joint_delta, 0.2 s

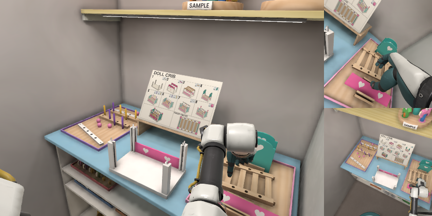R joints 26 44 76 31 -62 16, 540 -578 149, 9 -2 -100, 91 -41 9, 51, tips 15 14 124, 24 80 125, 6 79 125, -10 40 66, -22 40 59. Torso joints 351. Base. Camera -38 -387 601, 91 9 -40, 12 -99 3

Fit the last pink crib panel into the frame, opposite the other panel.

R480549443567531466499t500500500i500500500m500500500r500500500l500500500 B500500500
